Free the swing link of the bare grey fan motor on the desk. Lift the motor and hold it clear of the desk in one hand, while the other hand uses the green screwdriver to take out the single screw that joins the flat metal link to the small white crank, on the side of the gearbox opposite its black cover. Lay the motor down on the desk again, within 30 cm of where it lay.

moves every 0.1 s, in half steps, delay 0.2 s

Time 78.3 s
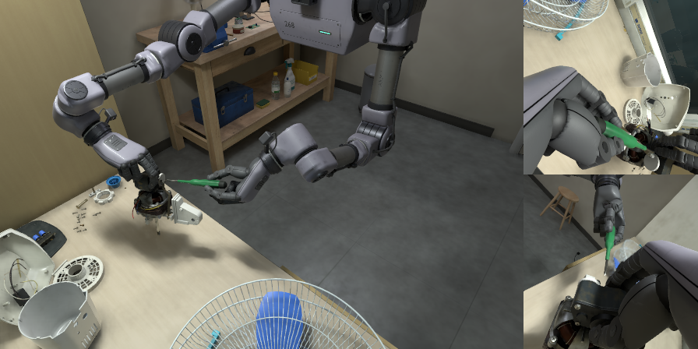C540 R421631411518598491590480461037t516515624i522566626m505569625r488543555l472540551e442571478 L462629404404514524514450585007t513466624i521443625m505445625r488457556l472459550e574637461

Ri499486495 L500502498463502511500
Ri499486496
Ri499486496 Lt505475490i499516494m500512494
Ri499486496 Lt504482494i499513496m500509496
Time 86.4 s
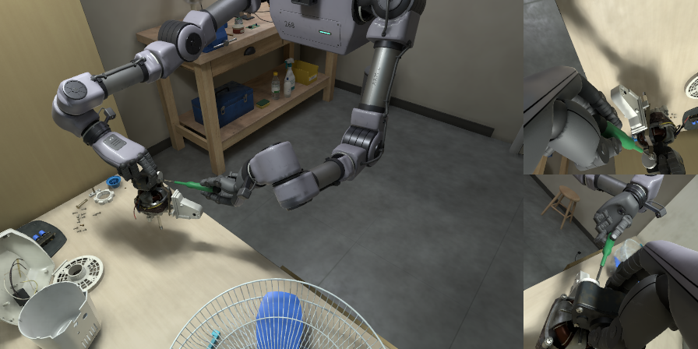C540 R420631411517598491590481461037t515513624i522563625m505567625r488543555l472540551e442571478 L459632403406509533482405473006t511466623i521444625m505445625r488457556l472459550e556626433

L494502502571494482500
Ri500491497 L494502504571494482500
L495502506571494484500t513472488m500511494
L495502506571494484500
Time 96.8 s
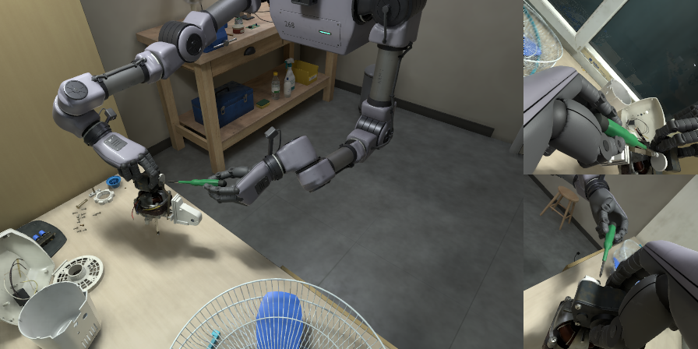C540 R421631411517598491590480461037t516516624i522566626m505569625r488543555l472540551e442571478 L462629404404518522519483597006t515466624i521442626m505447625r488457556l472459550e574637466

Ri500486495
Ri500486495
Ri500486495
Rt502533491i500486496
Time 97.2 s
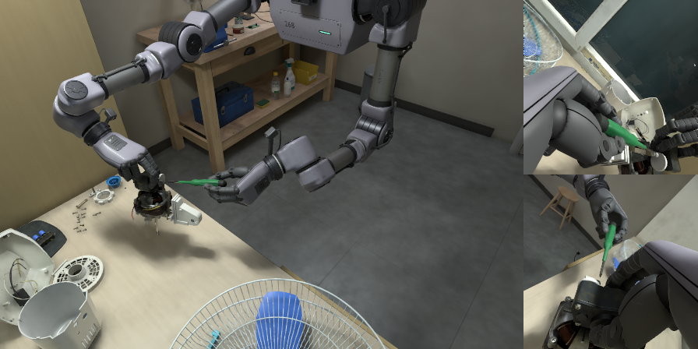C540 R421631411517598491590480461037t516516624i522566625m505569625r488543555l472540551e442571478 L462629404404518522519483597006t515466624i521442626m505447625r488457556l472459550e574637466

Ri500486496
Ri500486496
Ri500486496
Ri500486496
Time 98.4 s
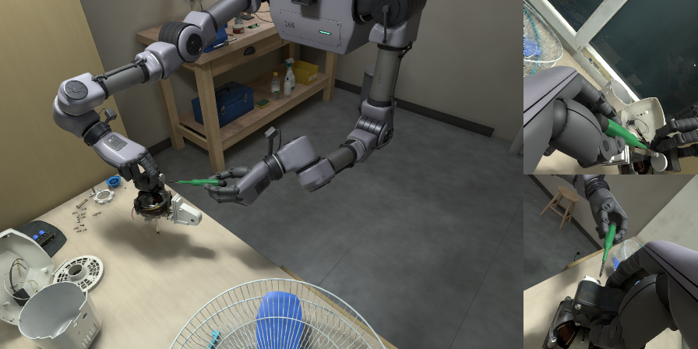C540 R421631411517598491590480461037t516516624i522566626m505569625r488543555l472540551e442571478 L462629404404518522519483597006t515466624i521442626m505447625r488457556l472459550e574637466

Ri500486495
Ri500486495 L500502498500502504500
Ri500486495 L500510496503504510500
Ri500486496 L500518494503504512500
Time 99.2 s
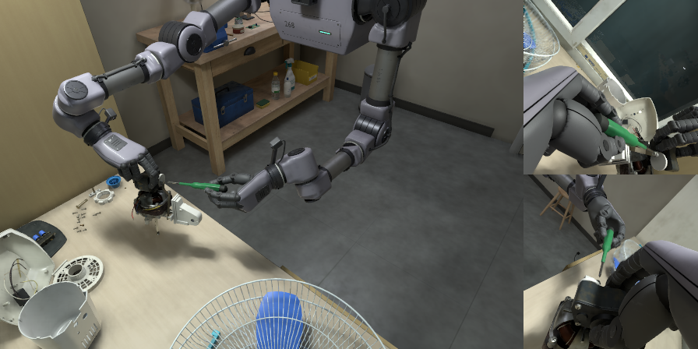C540 R421631411517598491590480461037t516516624i522566626m505569625r488543555l472540551e442571478 L462633403404508525524483596006t515466624i521442626m505447625r488457556l472459550e572637468

Ri500486495 L494500499
Ri500486495 L492500501
Ri500486495 L490498501
Ri500486496 L490498501
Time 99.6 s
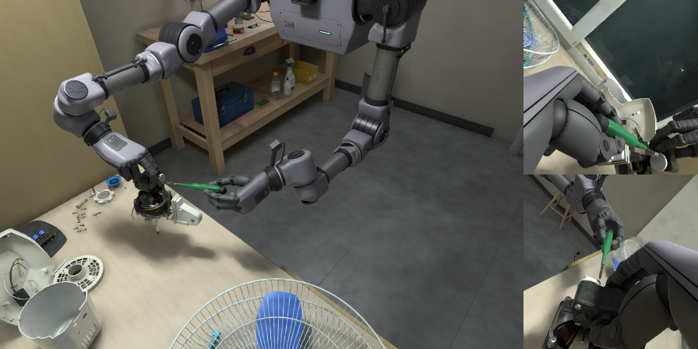C540 R421631411517598491590480461037t516516624i522566625m505569625r488543555l472540551e442571478 L461633403404508525523483596006t515466624i521442626m505447625r488457556l472459550e571637469

Ri500486496 L490498501
Ri500487496m499484493 L488500503t504482493m500501499
Rt503534491i500487496 L486500503t504479492i498520491m500502498
Rt504534491i500488496m499485494 L486498503510500497500t505476490i498522490m500504498
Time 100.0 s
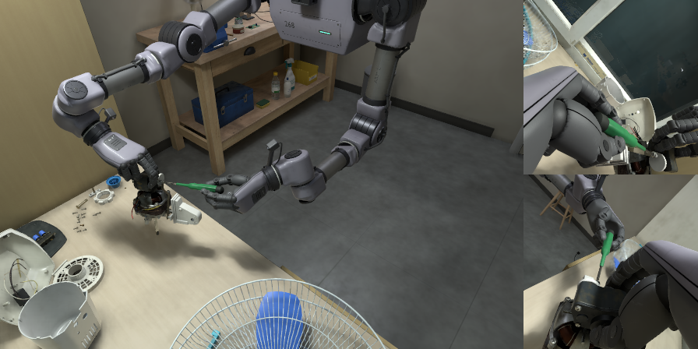C540 R420631411517598491590481461037t514514624i522565625m505568625r488543555l472540551e442571478 L460633404404508525523483596006t515466624i521442626m505448625r488457556l472459550e570637469

Rt506535491i500489497m499485494 L490498501531500491500t505475490m500505498
Ri500490497 L492498499547500488500
Ri500491497m499486494 L494500497557500483500
Rt507536491i500491497m499486494 L494502499565500481500
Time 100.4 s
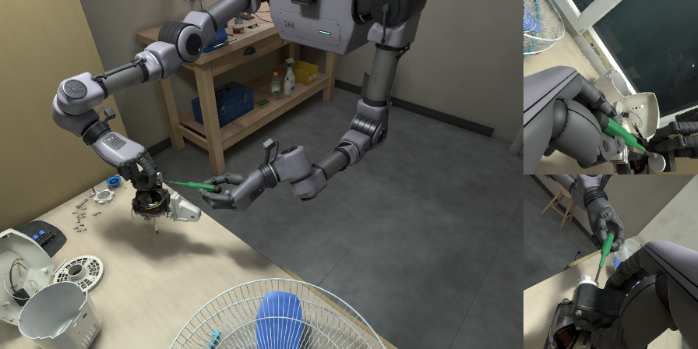C540 R420631411517598491590481461037t513513624i522563625m505567625r488543555l472540551e442571478 L459633404404507527522463590006t515465624i521442626m505448624r488457556l472459550e570637465

Ri500491497m499486494 L494500497569498480500
Ri500491497m499486494 L494500497569498480500
Rt506536491i500491497m499486494 L494500499571500480500
Ri500491497m499487494 L494500500571500480500
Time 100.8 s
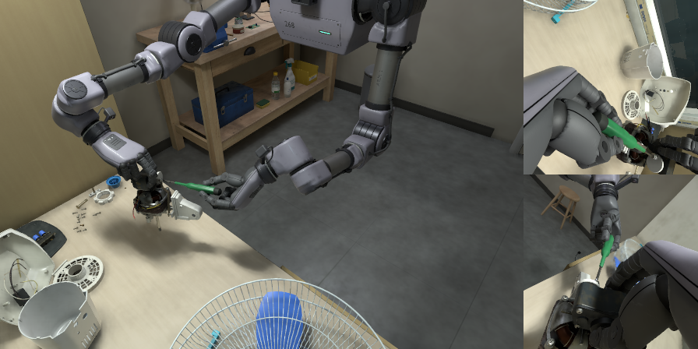C540 R420631411517598491590481461037t514513624i522563625m505567625r488543555l472540551e442571478 L459634403405507529513422561006t513465623i521442625m505447625r488457556l472459550e568635454

Rt506536491i500491497m499487494 L494500500569500480500t510475490m500507497
Ri500491497m499487494 L494500500567500480500
Ri500491497m499487494 L494498499547500486500
Ri500490497m499487494
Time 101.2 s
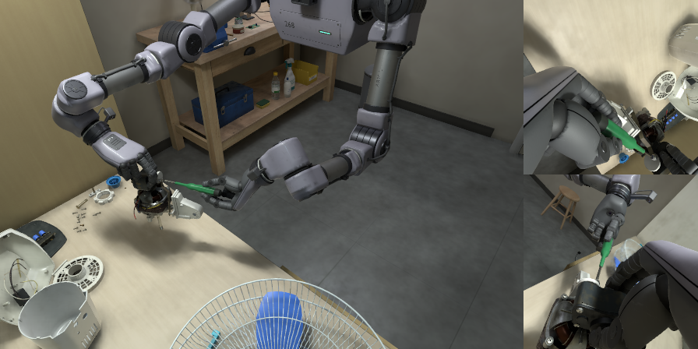C540 R420631411517598491590481461037t515513624i522564625m505567625r488543555l472540551e442571478 L459634404405505532500401514006t512465623i521443625m505446625r488457556l472459550e563631442

Ri500490497m499487494
Ri500490497m499487494
Ri500490497m499487494
Ri500490497m499487494 L492496501504500500500t511475490i498522490
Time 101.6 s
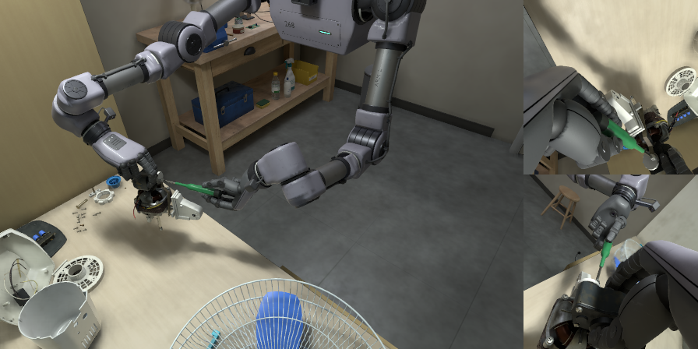C540 R420631411517598491590481461037t515513624i522564625m505567625r488543555l472540551e442571478 L459634403405505532497400506006t513465623i521443625m505446625r488457556l472459550e562631440

Ri500491497m499487494 L492498503528500494500
Ri500491497m499487494 L494500500555498485500
Ri500491497m499487494 L494500500567498480500
Ri500491498m499487495 L492498501569500480500
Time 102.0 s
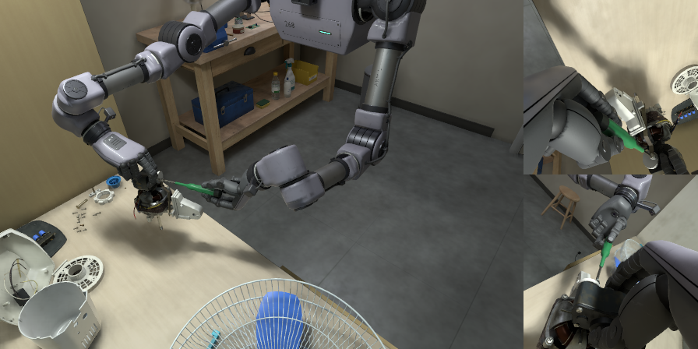C540 R420631411517598491590481461037t515513624i522564625m505567625r488543555l472540551e442571478 L459634404405503532492401485006t514466624i521442626m505447625r488457556l472459550e560629437

Ri500491498m499487495 L492500503569500482500
Ri500491497m499487494 L494500502571498480500
Ri500490497m499487494 L494498502573498480500
Ri500490497m499487494 L492498503571500482500
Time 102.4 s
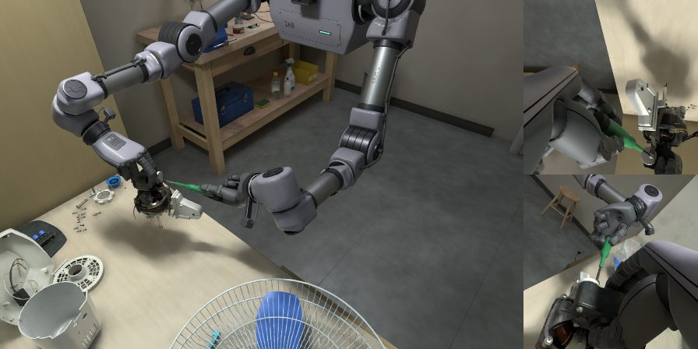C540 R420631411517598491590481461037t515513624i522564625m505567625r488543555l472540551e442571478 L459634404405500532479424439006t514466624i521442626m505447625r488457556l472459550e554624430

Ri500491497m499487494 L492498503569500482500
Ri500491497m499487494 L492498503571498480500t510474489m500505498
Ri500491497m499487494 L494498502569498480500
Ri500491497m499487494 L494498502569498482500
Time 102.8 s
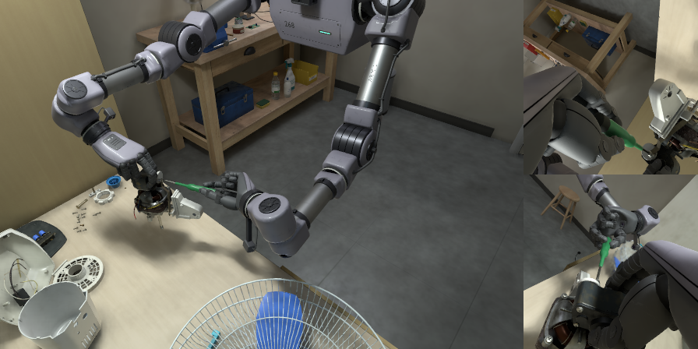C540 R420631411517598491590481461037t515513624i522564625m505567625r488543555l472540551e442571478 L459634404405497531472469409006t514466624i521442625m505447625r488457556l472459550e548620426

Ri500491497m499487494 L492498503571498482500
Ri500491497m499487494 L492498503571498480500
Ri500491497m499487494 L492498505571500480500
Ri500491497m499487494 L494498502571498482500
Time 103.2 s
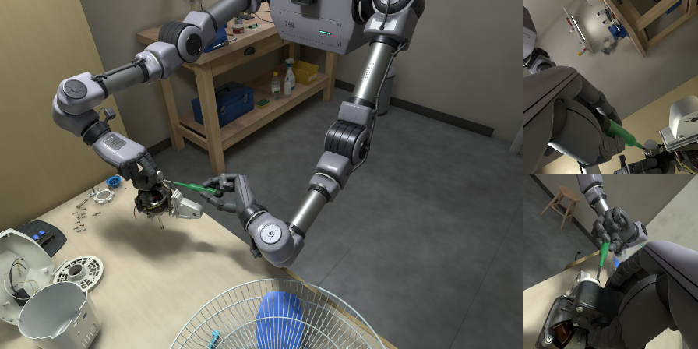C540 R420631411517598491590481461037t516513624i522564625m505567625r488543555l472540551e442571478 L459634404404496528472522406006t515466624i521443625m505448625r488457556l472459550e543618425

Ri500491497m499487494 L492496503569498482500
Ri500491497m499487494 L492498505571498480500
Ri500491498m499487495 L492498503569498480500
Ri500491498m499487495 L492498503569498482500
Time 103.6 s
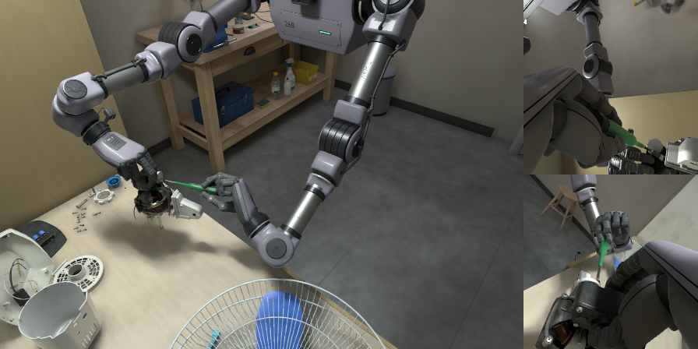C540 R420631411517598491590481461037t516513624i522564625m505567625r488543555l472540551e442571478 L459634404403496525480569431006t515466624i521443625m505448625r488457556l472459550e542619430

Ri500491498m499487495 L492496503571498482500
Ri500491497m499487494 L492496503571498482500
Ri500491497m499487494 L494498502571498480500
Ri500491497m499487494 L494498502571498480500
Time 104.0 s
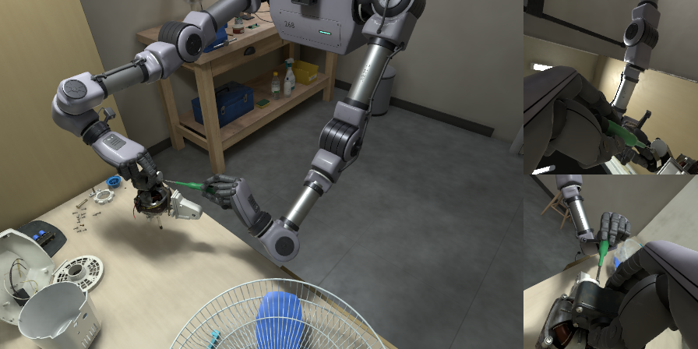C540 R420631411517598491590481461037t516513624i522564625m505567625r488543555l472540551e442571478 L459633404403498523492596474006t515466624i521443625m505448625r488457556l472459550e545626441

Ri500491497m499487494 L492498501573496480500
Ri500491497m499487494 L492496501569496482500
Ri500491497m499487494 L494496500545498490500
Ri500491497m499487494 L494498500518498497500
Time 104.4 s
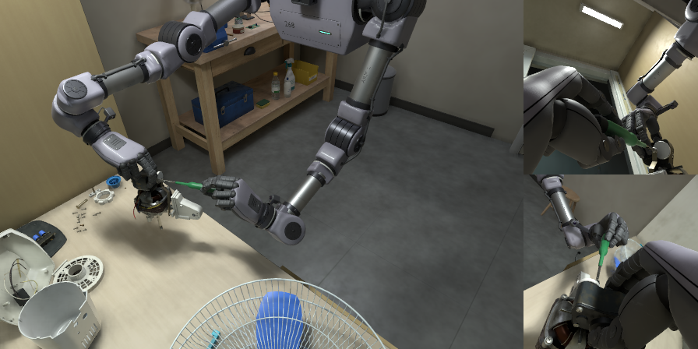C540 R420631411517598491590481461037t515513624i522564625m505567625r488543555l472540551e442571478 L459633404402501521507597525006t515466624i521443625m505448625r488457556l472459550e551633456

Ri500491497m499487494
Ri500491497m499487494
Ri500491497m499487494
Ri500491497m499487494
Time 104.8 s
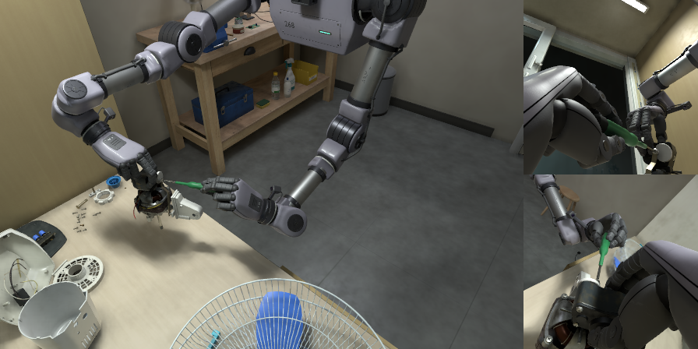C540 R420631411517598491590481461037t516513624i522564625m505567625r488543555l472540551e442571478 L459633404402501520508594532006t515466624i521443625m505448625r488457556l472459550e552633459

Ri500491497m499487494 L498498500
Ri500491497m499487494 L504498498
Ri500491497m499487494 L508500495
Rt504536490i500490497m499487494 L512500495494500500500
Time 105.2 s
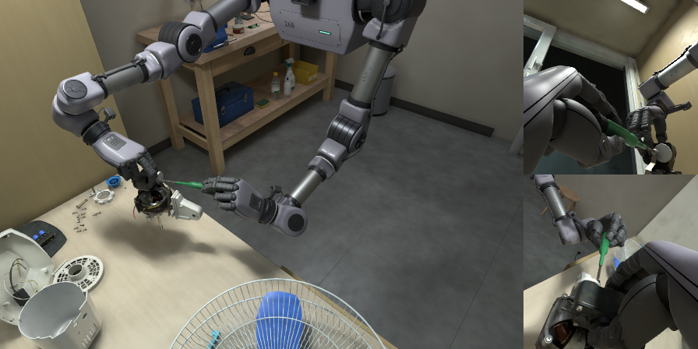C540 R420631411517598491590481461037t517514625i522564625m505567625r488543555l472540551e442571478 L460633404402501520508594532006t515466624i521442626m505448625r488457556l472459550e553634459

Rt502535490i500488497m499486494 L514500495461500511500i498523489m500502499
Ri500487496m499485493 L514500495423502520500t505481493i498520491m500497501
Rt501533491i500486496m499485494 L507500493408502526500t503481493
Ri500486496m499485494 L502500496404504526500t502479492m500506495
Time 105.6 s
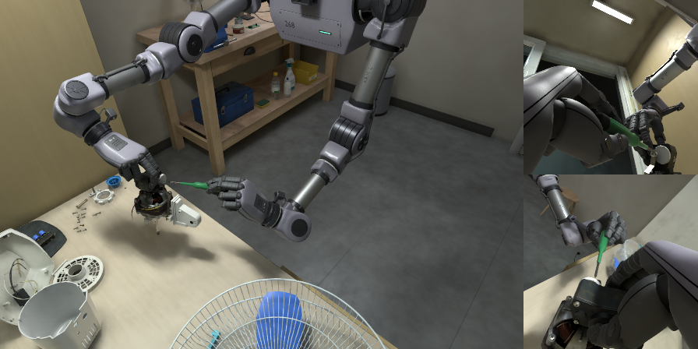C540 R421631411517598491590480461037t518516624i522567626m505568625r488543555l472540551e442571478 L463633404402500520501600504006t520466624i521442626m505450624r488457556l472459550e552632451

Rt500533491i500486496 L500502498402504526500t502476490i498521490m500509493
Ri500486496m499485494 L500502496404502526500t502474490i498522490m500508495
Ri500486496 L500500496406504526500t502474489i498523489m500503499
Ri500486496m499484493 L500500498404504524500m500500501
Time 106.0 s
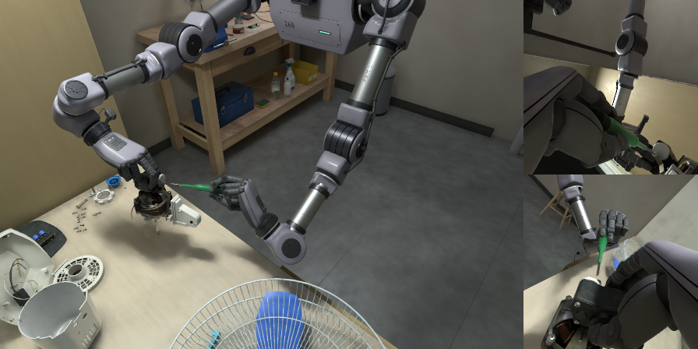C540 R421631411517598491590480461037t517516624i522567626m505569626r488543555l472540551e442571478 L463634403403496523482576437003t519466624i521441626m505454620r488457556l472459550e545623432

Ri500486496m499484493 L498500496404502524500
Rt501533491i500486496m499484493 L500502496404502526500
Ri500486496 L500500496406504526500
Rt500533491i500486496m499484493 L500500496404502524500
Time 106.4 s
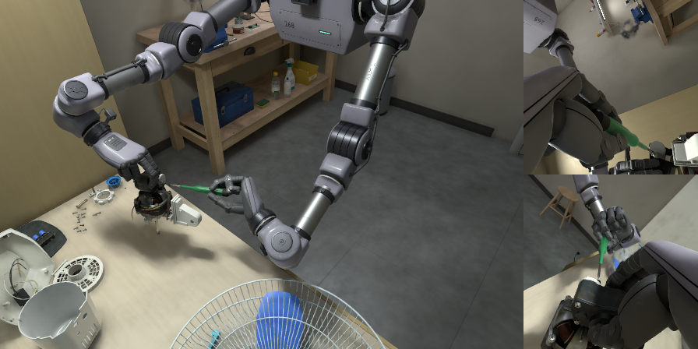C540 R421631411517598491590480461037t517516624i522567626m505569626r488543555l472540551e442571478 L463634403404495528472510405003t518466624i521441626m505454621r488457556l472459550e548620426

Ri500486496m499484493 L498498496406502524500t501475489
Ri500486496m499484493 L498498496408502524500
Ri500486496m499484493 L498498496406502526500
Ri500486496m499484493 L500498498404502526500
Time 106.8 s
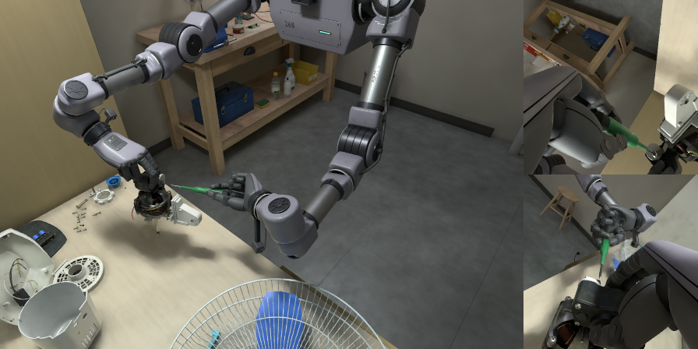C540 R421631411517598491590480461037t516516624i522566626m505569626r488543555l472540551e442571478 L463634403405499531476440424003t517465624i521441626m505453621r488457556l472459550e555623427

Ri500486496m499484493 L500496498408502526500
Ri500486496m499483493 L498496498410502526500
Ri500486495m499483493 L498496498406502526500
Ri500486495m499483493 L500496500406502526500
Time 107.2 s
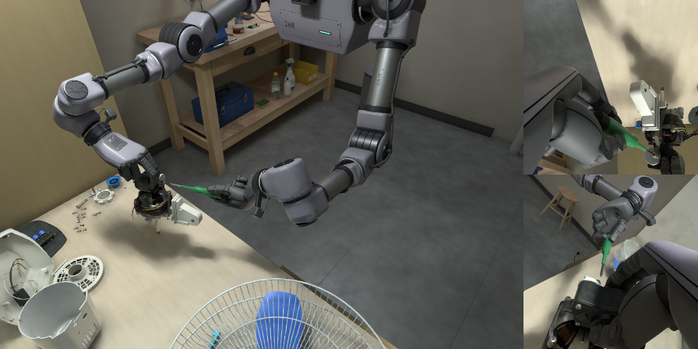C540 R421631411517598491590480461037t515516624i522566626m505569626r488543555l472540551e442571478 L463634402405503532491402485003t517465624i521441626m505453621r488457556l472459550e564629435

Rt502533491i500486496m499484493 L500494500404502528500t502475490m500500501
Ri500486496m499484493 L498496500406502528500
Ri500486496m499484493 L498496502406500528500
Ri500486496m499483493 L498498502408500526500
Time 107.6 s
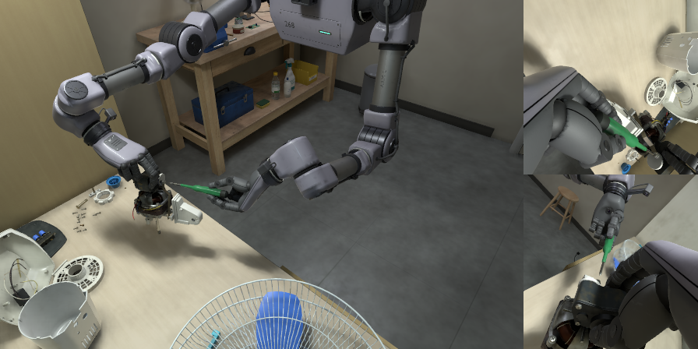C540 R421631411518598491590480461037t515516624i522566626m505569626r488543555l472540551e442571478 L463633402405507531511416554003t516465624i521441626m505453622r488457556l472459550e572634449

Ri500486496m499484493 L500498502424500522500
Ri500486496m499484493 L498500500441500519500
Ri500486496m499484493 L498500500449500516500
Ri500486496m499483493 L498502500459500513500
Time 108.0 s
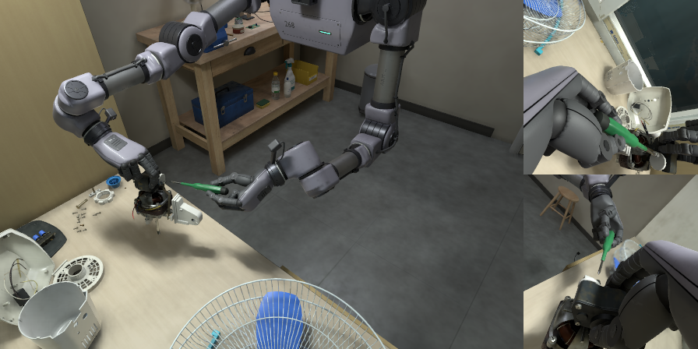C540 R421631411517598491590480461037t515516624i522566626m505569625r488543555l472540551e442571478 L463633402404508527522464590003t516465624i521441626m505453622r488457556l472459550e575637463

Ri500486496m499483493 L498502498478498506500
Ri500486495m499484493 Lt502477490m500499500
Ri500486495m499484493 Lt501480492i498521490m500498501
Ri500486496m499484493 Lt501484494i499519492m500496502
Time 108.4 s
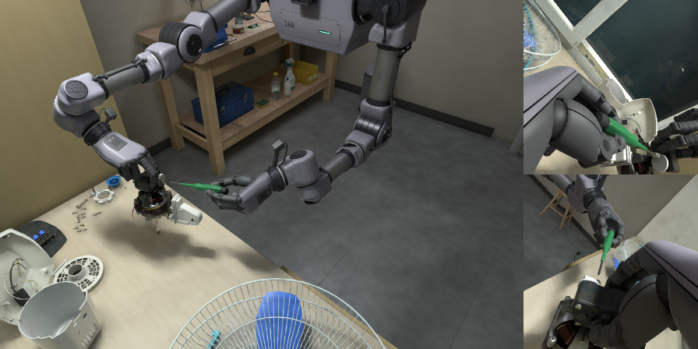C540 R421631411517598491590480461037t515516624i522566626m505569625r488543555l472540551e442571478 L463633402404508525523483596003t516465624i521441626m505452622r488457556l472459550e573637468

Ri500486496m499484493
Rt503533491i500486496m499484493
Ri500486496m499484493
Ri500486496m499484493
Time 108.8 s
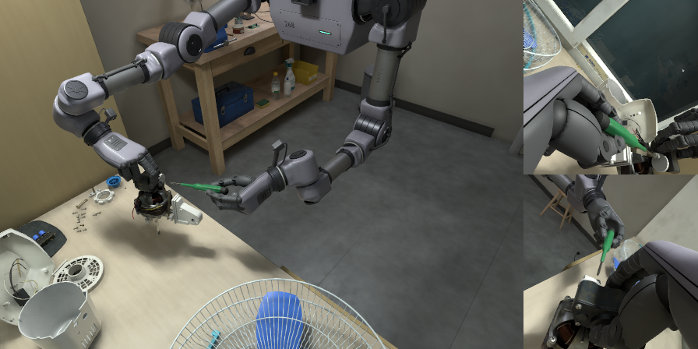C540 R421631411517598491590480461037t515516624i522566626m505569625r488543555l472540551e442571478 L463633402403508525523483596004t515466623i521441626m505451622r488457556l472459550e573637468

Rt502533491i500486496
Ri500486496
Ri500486496
Ri500486496m499484494
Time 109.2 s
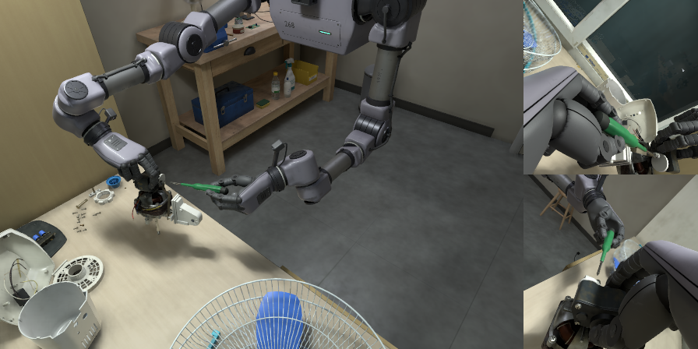C540 R421631411517598491590480461037t516516624i522566626m505569625r488543555l472540551e442571478 L463633402404508525523483596004t515466623i521441626m505451622r488457556l472459550e573637468

Ri500486496m499484494
Ri500486495m499484493
Ri500486495m499484493
Ri500486495m499484493
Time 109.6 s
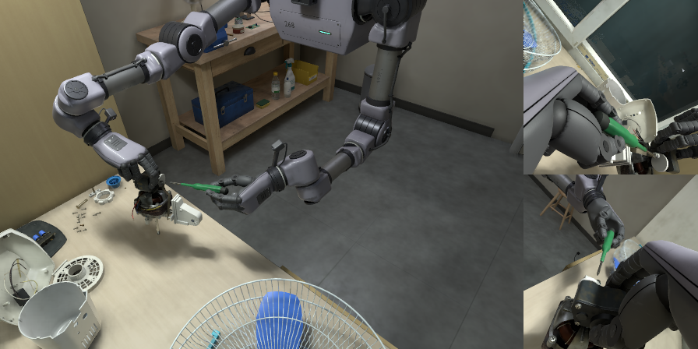C540 R421631411517598491590480461037t516516624i522566626m505569625r488543555l472540551e442571478 L463633402404508525523483596004t515466623i521441626m505451622r488457556l472459550e573637468

Ri500486496m499484494
Ri500486496m499484494
Ri500486496m499484493
Ri500486496m499484493
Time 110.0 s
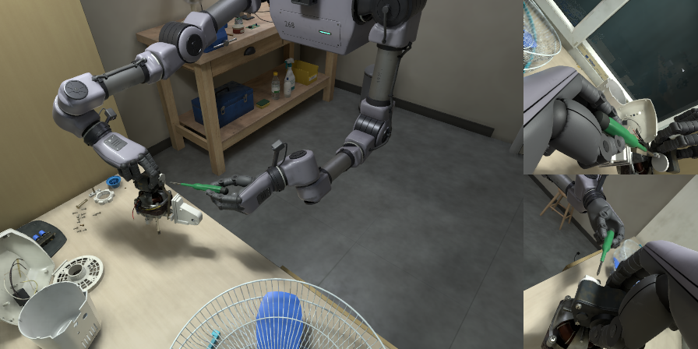C540 R421631411517598491590480461037t516516624i522567626m505569625r488543555l472540551e442571478 L463633402404508525523483596004t515466623i521441626m505451622r488457556l472459550e573637468

Ri500486496m499484493
Ri500486496 Lm500496503
Ri500486496
Ri500486496
Ri500486496
Ri500486496
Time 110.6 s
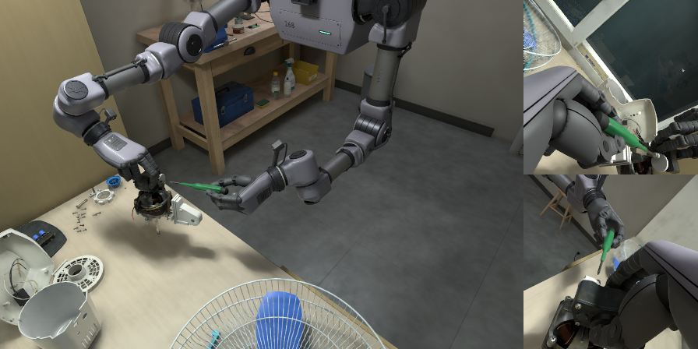C540 R421631411517598491590480461037t516516624i522566626m505569625r488543555l472540551e442571478 L463633402404508525523483596004t515465623i521441626m505451622r488457556l472459550e573637468

Ri500486496
Ri500486496
Ri500486495m499484493
Ri500486495m499484493
Ri500486496m499484494
Ri500486496m499484494
Ri500486496m499484494
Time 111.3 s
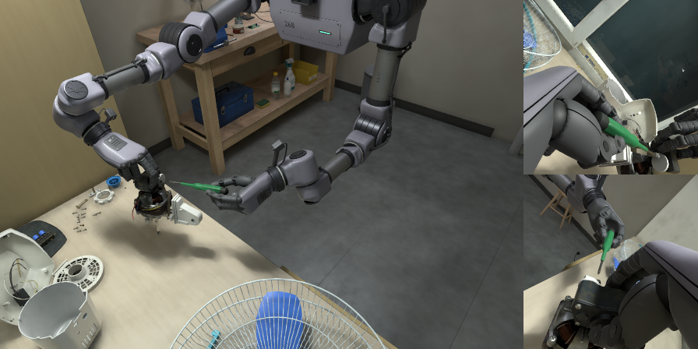C540 R421631411517598491590480461037t516516624i522566626m505569625r488543555l472540551e442571478 L463633402404508525523483596004t515465623i521441626m505451622r488457556l472459550e573637468

Ri500486496m499484493
Ri500486496m499484493
Ri500486495m499484493
Ri500486495m499484493
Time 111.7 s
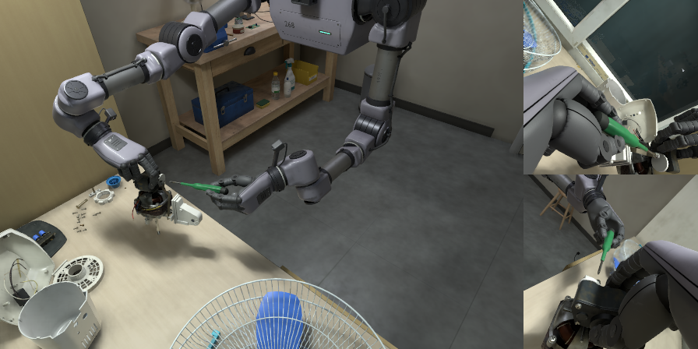C540 R421631411517598491590480461037t516516624i522567626m505569625r488543555l472540551e442571478 L463633402404508525523483596004t515465623i521441626m505451622r488457556l472459550e573637468

Ri500486496m499484494 L500500500500500502500
Ri500486496m499484494 L496504502500496504500
Ri500486496m499484494 L494508504500492506500
Ri500486496m499484493 L492506505
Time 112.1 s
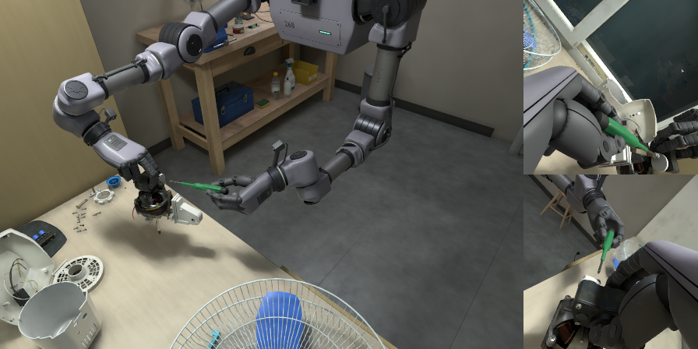C540 R421631411517598491590480461037t516516624i522567626m505569625r488543555l472540551e442571478 L463633403403507524522483596004t515465623i521441626m505451622r488457556l472459550e572637470

Ri500486496m499484493 L492502503
Ri500486496m499484493 L492498499
Ri500486495m499484493 L490498501
Ri500486495m499484493 L490500503
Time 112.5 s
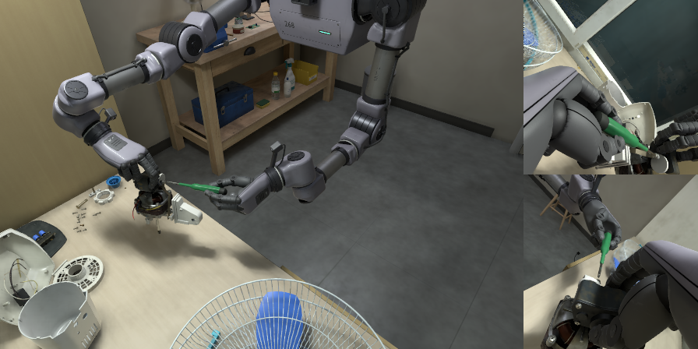C540 R421631411517598491590480461037t516516624i522567626m505569625r488543555l472540551e442571478 L462634403402505522520483596004t515465623i521441626m505451622r488457556l472459550e570637472

Ri500486496m499484494 L490500503
Ri500487496m499484494 L488498501t502482493i498520491m500497502
Ri500488497m499484494 L488498501502500500500t502479492i498522490m500499501
Ri500489497m499485494 L490498503518500495500t503476490i498523489m500500501
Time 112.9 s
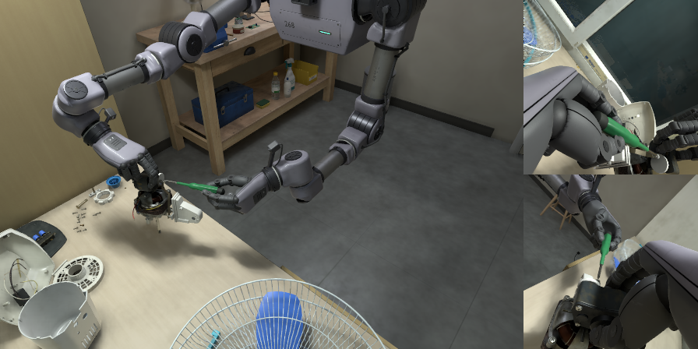C540 R420631411517598491590481461037t514515624i522565625m505568625r488543555l472540551e442571478 L460634404402505521520483596004t515465623i521441626m505451622r488457556l472459550e569637473

Rt505535491i500489497m499485494 L492498503535500491500
Rt506535491i500490497m499486494 L494498499545500488500
Rt507535491i500490497m499486494 L496498498555500483500
Ri500491497m499486494 L496498498563500481500
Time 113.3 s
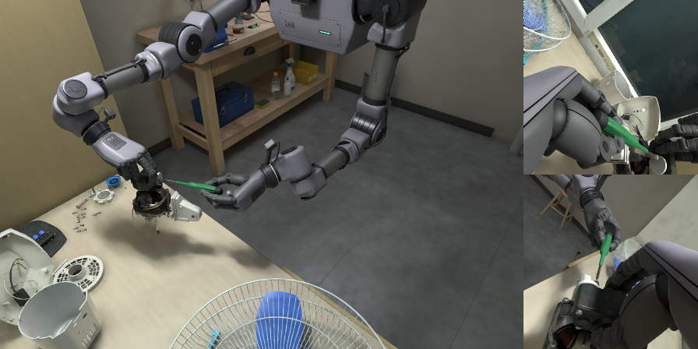C540 R420631411517598491590481461037t512514624i522564625m505568625r488543555l472540551e442571478 L459634404403505523519461590003t515465623i521441626m505452622r488457556l472459550e571637468

Ri500490497m499486494 L496500498569498480500
Ri500490497m499486495 L494498499569498480500
Ri500490497m499486495 L494498499569500480500
Rt504535491i500488496m499486494 L498498498569500480500
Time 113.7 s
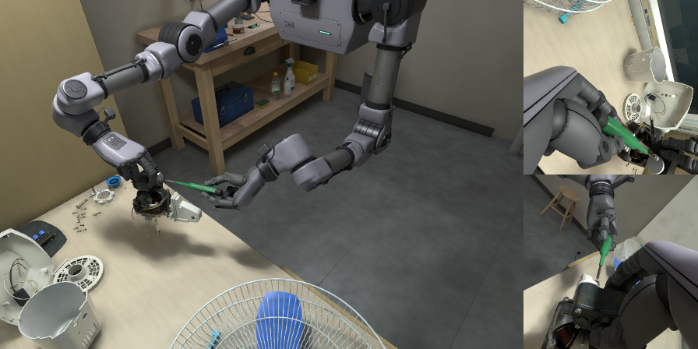C540 R421631411517598491590480461037t516515624i522565626m505568625r488543555l472540551e442571478 L459634405403507525510421560003t515465623i521441626m505451623r488457556l472459550e569636456

Rt503534491i500487496m499485494 L500498498569500480500
Ri500486496m499485494 L500498498569500480500
Rt502533491i500486496m499485494 L498498498569500480500
Ri500486496m499485494 L498498498571500480500
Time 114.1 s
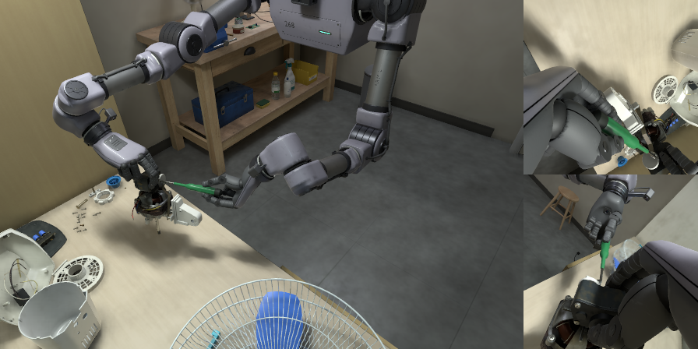C540 R421631411517598491590480461037t517515625i522566626m505568626r488543555l472540551e442572478 L459634405404507528496401513003t515465623i521441626m505451623r488457556l472459550e563632443

Ri500486495m499485493 L500498498569500480500
Ri500486495m499485493 L500498498567500480500
Rt501533491i500486496m499485494 L498498498569500480500
Ri500486496m499485494 L498498498567500482500
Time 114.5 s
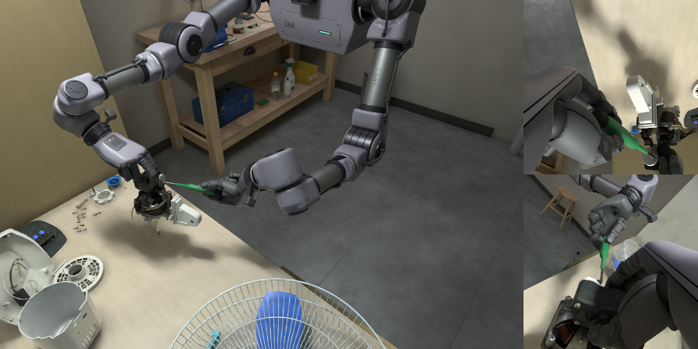C540 R421631411517598491590480461037t517515625i522566626m505568625r488543555l472540551e442572478 L459634405405506531482410460003t515465623i521441626m505451623r488457556l472459550e556627433

Ri500486496m499485494 L498498500569500482500
Ri500486496m499485494 L498500500567498480500t505477491i498524488
Ri500486496m499484494 L498500498565498481500
Ri500486496m499484494 L498500498567500482500
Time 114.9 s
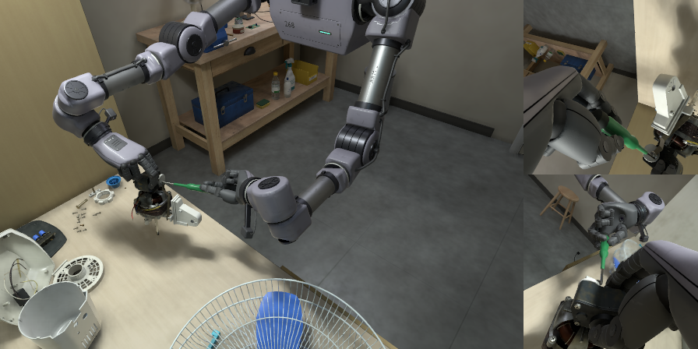C540 R421631411517598491590480461037t516515624i522566626m505569625r488543555l472540551e442572478 L459633405405503532472445421003t515465623i521441626m505451623r488457556l472459550e550622427

Ri500486496m499484494 L498500498567500482500
Ri500486495m499484493 L498500498569498480500
Ri500486495m499484493 L500500498569498480500
Ri500486495m499484493 L498500498567498482500
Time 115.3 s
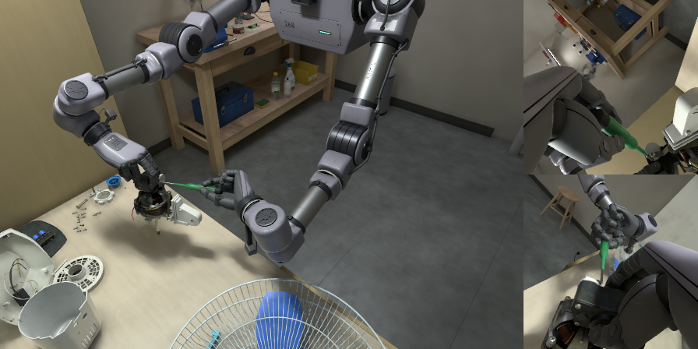C540 R421631411517598491590480461037t516516624i522566626m505569626r488543555l472540551e442572478 L459633404405500532468497405003t515465623i521441626m505452622r488457556l472459550e544617424

Ri500486496m499484494 L498500500567498482500
Ri500486496m499484494 L498500500567500482500
Ri500486496m499484493 L498500498567500480500
Ri500486496m499484493 L498500498567498480500
